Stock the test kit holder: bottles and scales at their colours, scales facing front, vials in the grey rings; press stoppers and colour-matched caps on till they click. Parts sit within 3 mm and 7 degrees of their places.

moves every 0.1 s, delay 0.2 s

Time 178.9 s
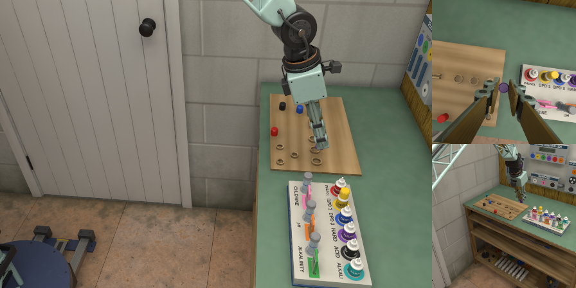C540 R571671458534594497490501401022e449519453

R506500448
R506500448
R506500448
R506501449
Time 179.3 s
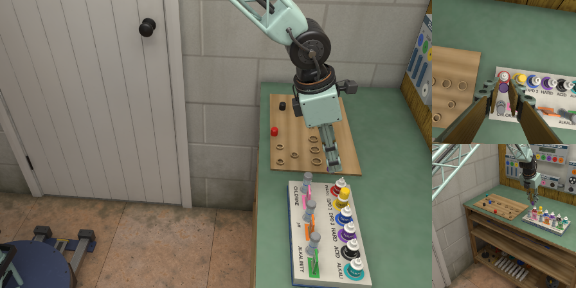C540 R574671435534594497490501401022e451521439

R506503451
R505505454
R505506463
R504506474
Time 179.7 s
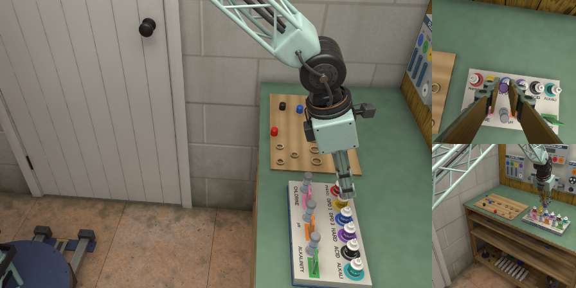C540 R577671413533594497490501401022e452525425

R502506485
R500506493
hold
hold
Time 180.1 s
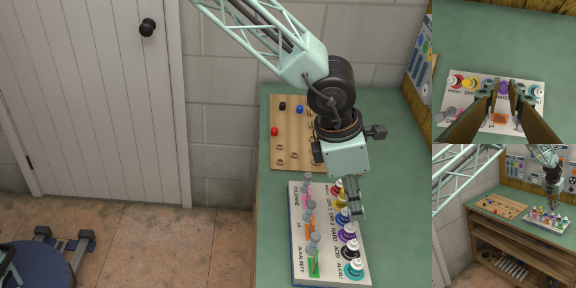C540 R579674400534594497490501401022e453529418

hold
hold
R501503500
R501505500
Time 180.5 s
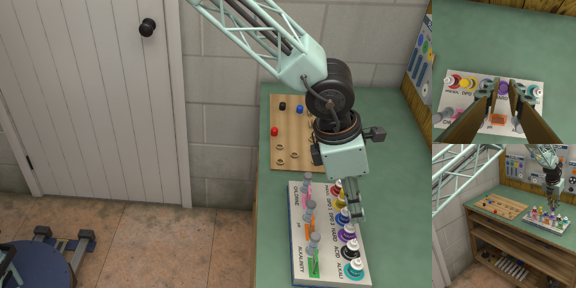C540 R579675400534594496490500401022e453529418

R500507500
R500508500
R500508500
R500509500
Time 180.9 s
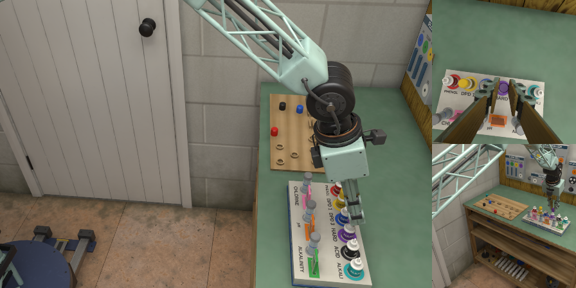C540 R579677400534594496490500401022e453531418

R500508500
R500509500
R500511500
R500511500
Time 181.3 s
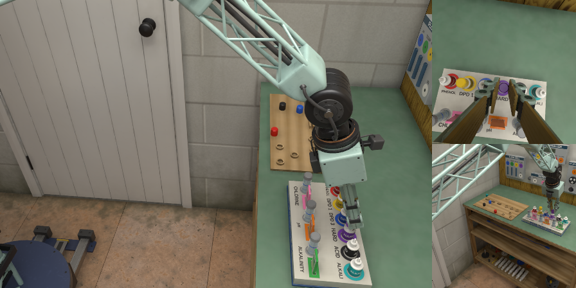C540 R579680400534594496490500401022e454533418

R499514500
R499516500
R499517500
R499514500
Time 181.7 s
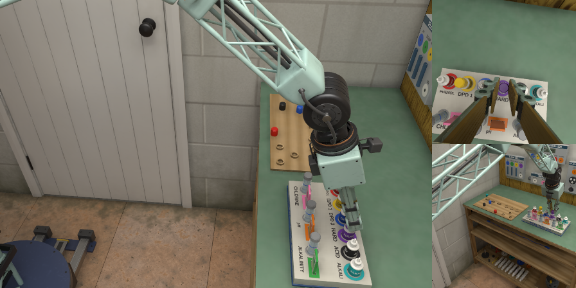C540 R579682400535594496490500401022e455534417

R499509500
R500504500
R500499500
R500495500
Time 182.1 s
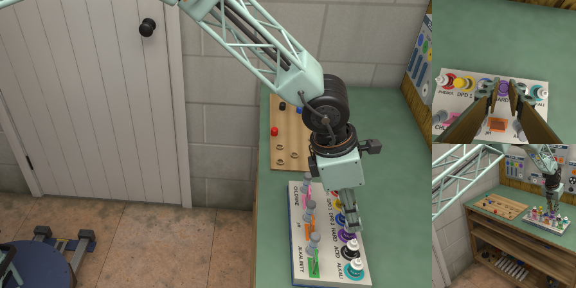C540 R579682400535594496490500401022e455534417

R500493500
R500494500
hold
hold
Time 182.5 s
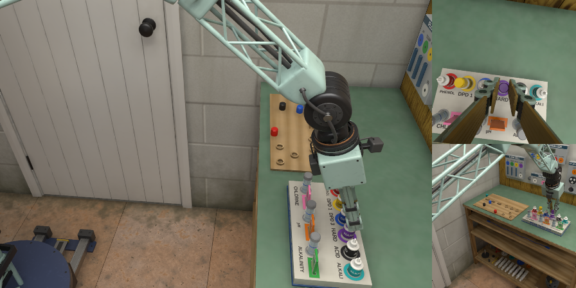C540 R579681400534594496490500401022e455534417

hold
R500502500
R500505500
R500506500
R500504500500500500510
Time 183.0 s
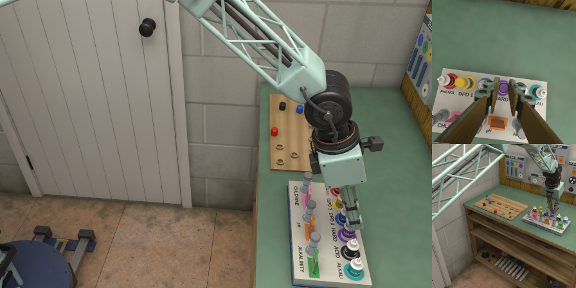C540 R579681400534594496490500401022e455533417

R500501500500500500508
hold
hold
R500499500
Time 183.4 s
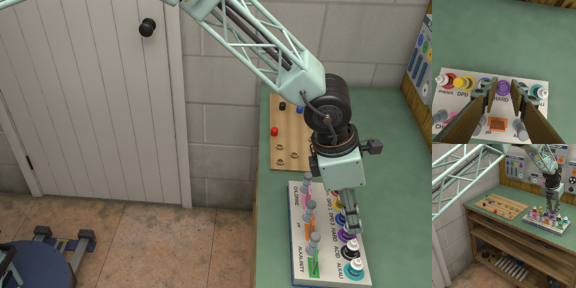C540 R579683400534594496490500401032e455535417

R500494500
R500489501
R499482504
R497480509
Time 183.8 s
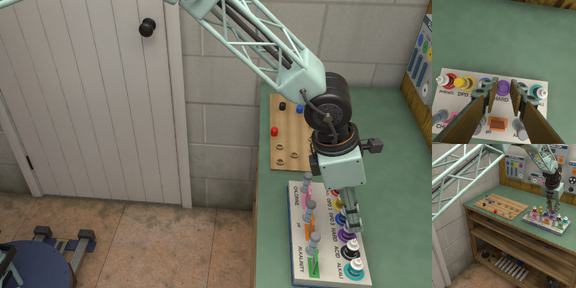C540 R579681400534594496490500401030e455534417

R493482521
R490487533
R488493543
R486496548
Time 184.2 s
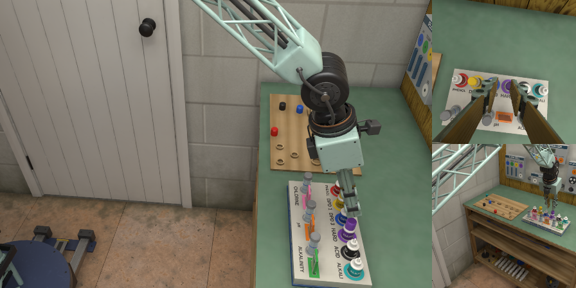C540 R577673406535594497490500401030e452527420

R485499550
R486500549500500501505
R486500549
R485500549
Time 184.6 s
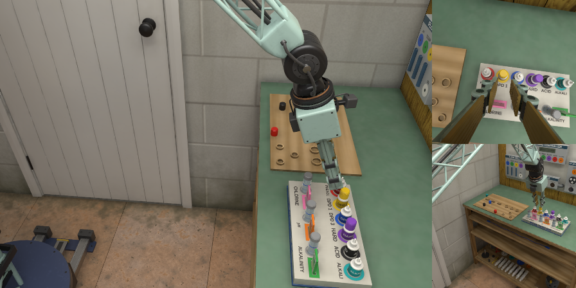C540 R570672427535594496489500401030e449519433

R485500550
R486500550
R486501549
R485500549
